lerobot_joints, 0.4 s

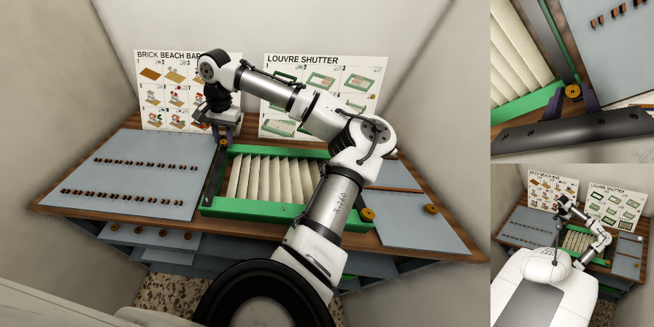R joints 30 105 -74 103 109 -102 82, 666 188 891, 0 0 -100, 9 100 0, 34. Torso joints 447. Base. Camera 249 18 1240, 68 16 -72, 22 -97 0
{"j1.pos": 30.3, "j2.pos": 104.8, "j3.pos": -73.6, "j4.pos": 103.3, "j5.pos": 108.6, "j6.pos": -101.9, "j7.pos": 82.0, "grip.pos": 31, "t1.pos": 447.0, "forward.pos": 0.0, "left.pos": 0.0, "turn_left.pos": 0.0}

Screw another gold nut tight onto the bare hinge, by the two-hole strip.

{"j1.pos": 30.2, "j2.pos": 104.3, "j3.pos": -73.3, "j4.pos": 103.3, "j5.pos": 108.2, "j6.pos": -102.4, "j7.pos": 26.8, "grip.pos": 31, "t1.pos": 447.4, "forward.pos": 0.0, "left.pos": -0.1, "turn_left.pos": 0.0}
